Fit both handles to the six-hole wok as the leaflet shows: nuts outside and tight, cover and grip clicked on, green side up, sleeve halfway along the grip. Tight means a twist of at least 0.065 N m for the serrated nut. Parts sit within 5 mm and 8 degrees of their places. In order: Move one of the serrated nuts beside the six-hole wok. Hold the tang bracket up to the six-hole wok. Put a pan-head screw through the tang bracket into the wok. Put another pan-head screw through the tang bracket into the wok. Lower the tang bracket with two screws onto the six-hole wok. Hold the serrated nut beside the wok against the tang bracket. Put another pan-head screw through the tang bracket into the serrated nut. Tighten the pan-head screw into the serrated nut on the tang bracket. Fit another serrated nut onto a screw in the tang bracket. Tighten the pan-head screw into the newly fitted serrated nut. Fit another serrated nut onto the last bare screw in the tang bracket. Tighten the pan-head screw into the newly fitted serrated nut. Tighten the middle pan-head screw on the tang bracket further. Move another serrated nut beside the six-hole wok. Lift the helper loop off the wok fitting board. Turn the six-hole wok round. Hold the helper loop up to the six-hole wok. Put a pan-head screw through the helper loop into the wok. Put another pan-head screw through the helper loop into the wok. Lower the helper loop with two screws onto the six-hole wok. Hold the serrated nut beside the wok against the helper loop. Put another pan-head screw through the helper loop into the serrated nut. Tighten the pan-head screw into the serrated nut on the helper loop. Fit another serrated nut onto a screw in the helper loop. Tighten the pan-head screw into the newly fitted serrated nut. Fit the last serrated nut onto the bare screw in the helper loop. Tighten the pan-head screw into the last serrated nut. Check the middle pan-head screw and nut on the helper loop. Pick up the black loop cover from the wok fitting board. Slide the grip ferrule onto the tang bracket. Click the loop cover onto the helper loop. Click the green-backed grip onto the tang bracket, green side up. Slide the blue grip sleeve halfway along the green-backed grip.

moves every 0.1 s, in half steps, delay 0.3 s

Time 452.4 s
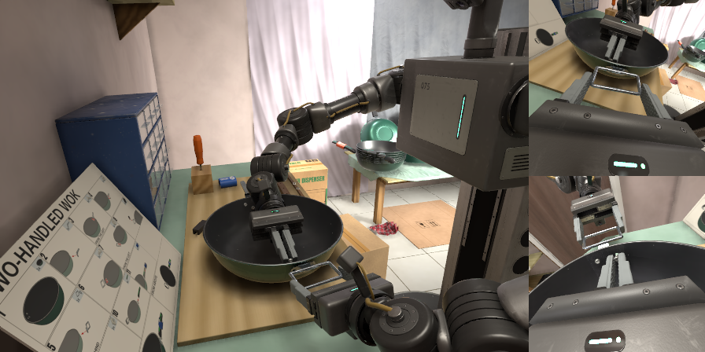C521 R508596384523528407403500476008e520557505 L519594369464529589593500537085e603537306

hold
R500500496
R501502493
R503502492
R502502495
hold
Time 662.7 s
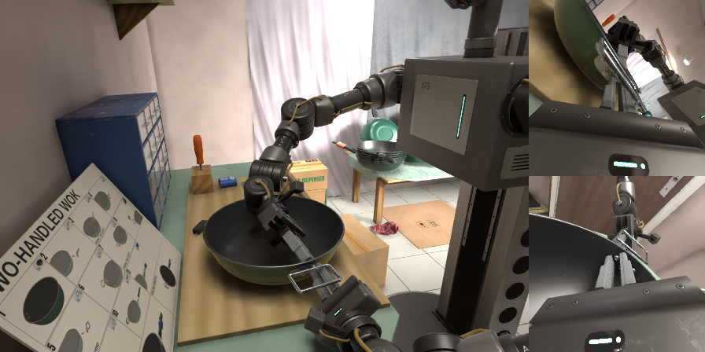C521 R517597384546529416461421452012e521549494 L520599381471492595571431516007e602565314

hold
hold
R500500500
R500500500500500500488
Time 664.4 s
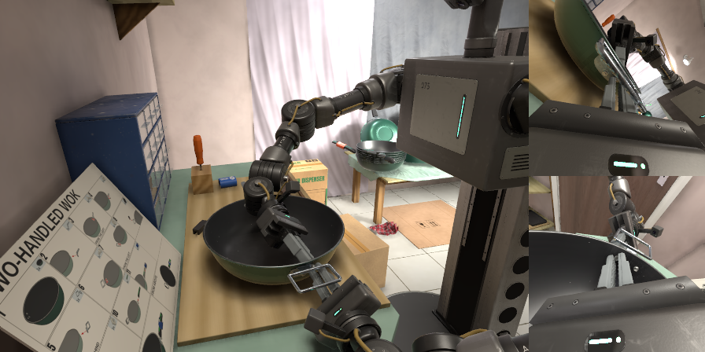C521 R518597383546529416440440446007e522551494 L520599381471492595571431516007e602565314

R499496498553532405500
R499498498553532405500
R499498498551534406500
R499498498553534405500
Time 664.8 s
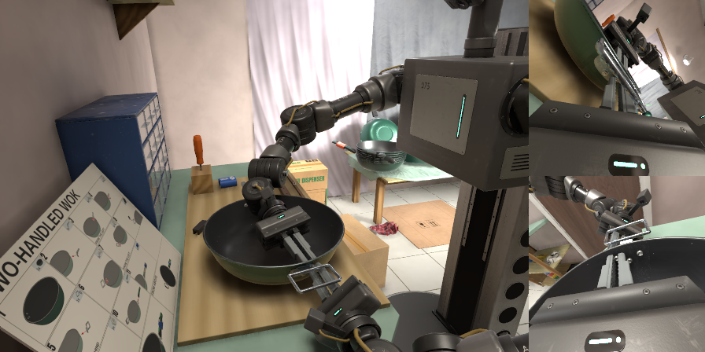C521 R518597383546529416412522459007e522555496 L520599381471492595571431516007e602565314

R499498498553532405500
R499498498553532405500
R499498498549532411500
R499498498533522443500 L501502502
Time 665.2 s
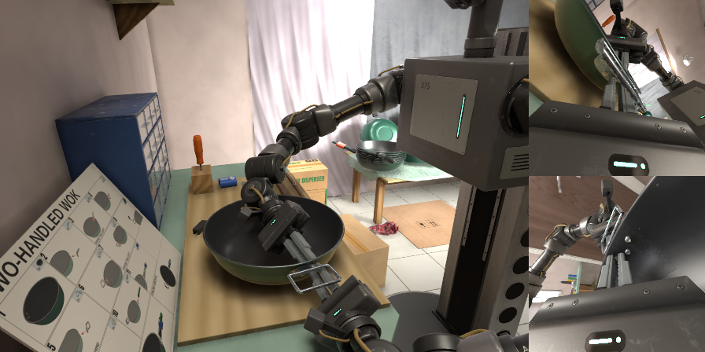C521 R518597383546528416443582497007e523558495 L520599381471491595571431516007e602566314

R497500499513508476500
hold
hold
hold
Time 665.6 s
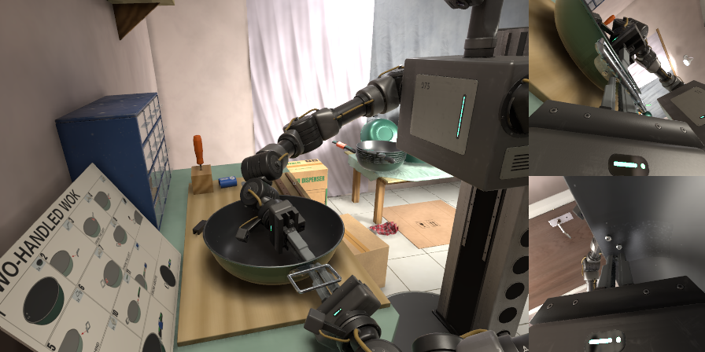C521 R518597383546529416500595532007e525561493 L520599381471491595571431516007e601566314

R499500498498502501510
R500500500498502501505
hold
hold
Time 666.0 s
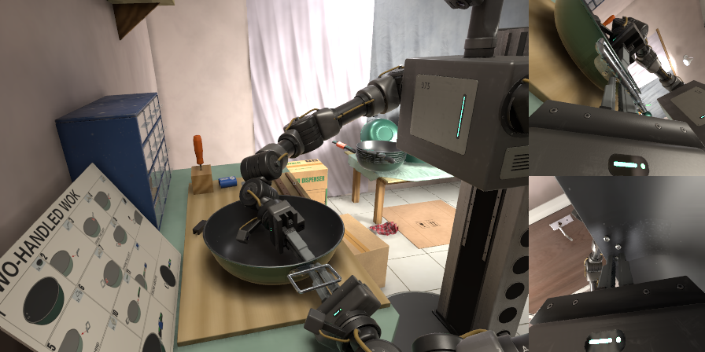C521 R518597383547528416502594533007e525561492 L520599381471491595571431516007e601566314

R498500501
R496498506
R494498507490492520500
R497498503469480556500
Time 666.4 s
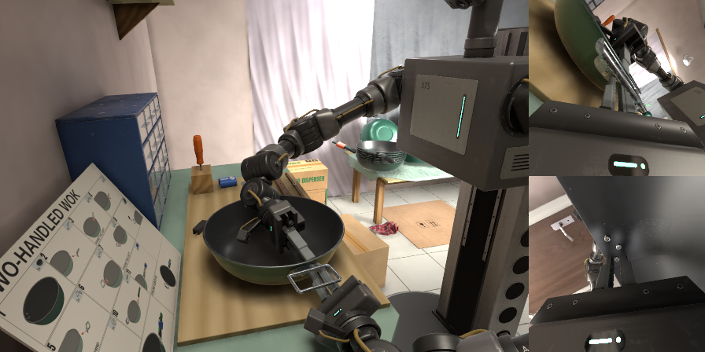C521 R518597383546528416502595532012e525562493 L520599381471491595571431516007e601566314

R500500500453472584500
R501500502446470593500
R501500502446468593500
R498500501447468595500
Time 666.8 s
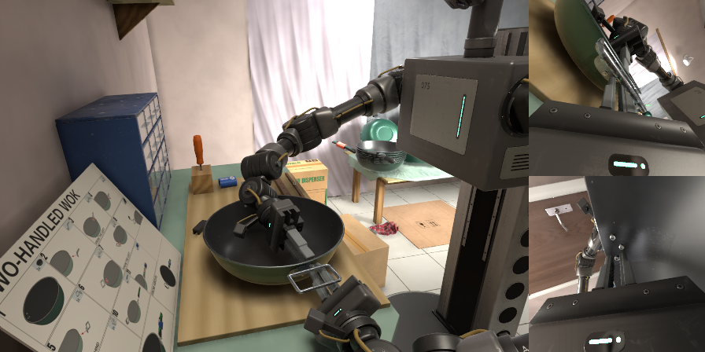C521 R517597383546528416484596523012e524560494 L520599381471491595571431516007e601566314

R500500500445468596500
R500500500445468596500
R500500500446468593500
R500500500446468593500
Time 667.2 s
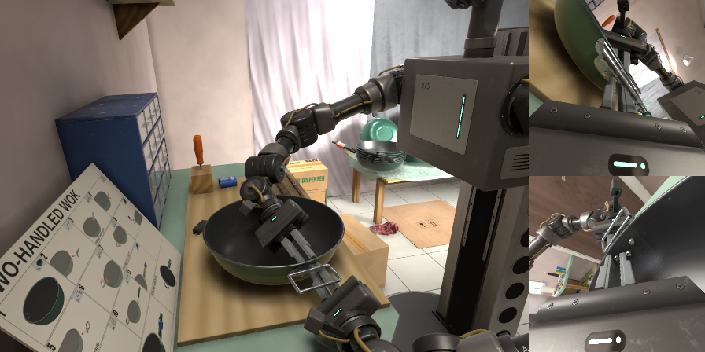C521 R517597383546529416422558477012e523557496 L520599381471491595571431516007e601566314

R500500500445468596500
R501500502447468595500
R500498500447468595500
R500500500445468596500
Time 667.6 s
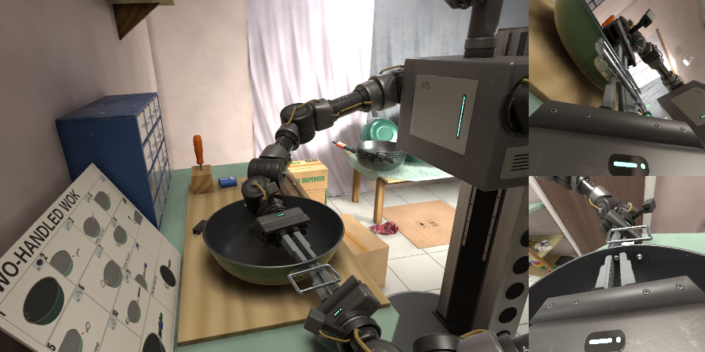C521 R517597383546528416415485449012e521553496 L520599381471491595571431516007e601566314

R498500501444468594500
R499500503447468595500
R502500499457474575500
R504500494478486539500
